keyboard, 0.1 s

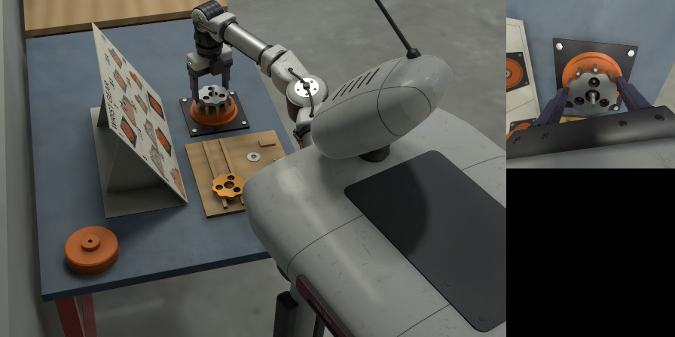R -94 1134 1518, 0 100 0, 84 0 55, 81. Base. Camera 1208, 1 68 73, 100 -2 0

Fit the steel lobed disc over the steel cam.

> f3 x10
